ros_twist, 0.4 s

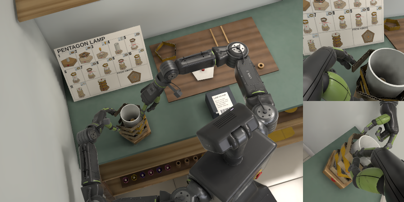R 470 -32 173, 0 0 -100, 28 96 0, 0, tips 33 78 95, 29 110 122, 6 40 65, -10 38 59, -22 38 54. L 552 127 157, -26 -51 -82, -90 44 1, 71, tips 14 -4 125, 24 -90 126, 6 -89 126, -10 -40 66, -21 -39 59. Base. Camera -182 429 1740, 38 -27 -88, -71 -70 -9

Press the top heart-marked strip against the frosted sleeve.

right_twist: {linear: {x: 0.002, y: -0.001, z: -0.001}, angular: {x: 0.00, y: 0.00, z: 0.00}}
right_gripper: {position: 0.000}
right_thumb: {thumb_x: 0.000, thumb_y: 0.000, thumb_z: 0.000}
right_index: {index_x: 0.002, index_y: 0.001, index_z: -0.003}
right_middle: {middle_x: 0.000, middle_y: 0.000, middle_z: 0.000}
right_ring: {ring_x: 0.000, ring_y: 0.000, ring_z: 0.000}
right_little: {little_x: 0.000, little_y: 0.000, little_z: 0.000}
left_twist: {linear: {x: 0.000, y: -0.002, z: 0.004}, angular: {x: -0.02, y: 0.00, z: 0.03}}
left_gripper: {position: 0.061}
left_thumb: {thumb_x: 0.002, thumb_y: -0.014, thumb_z: 0.000}
left_index: {index_x: 0.000, index_y: 0.014, index_z: 0.000}
left_middle: {middle_x: 0.000, middle_y: 0.017, middle_z: 0.000}
left_ring: {ring_x: 0.000, ring_y: 0.000, ring_z: 0.001}
left_little: {little_x: -0.002, little_y: 0.002, little_z: 0.000}
cmd_vel: {linear: {x: 0.000, y: 0.000}, angular: {z: 0.000}}
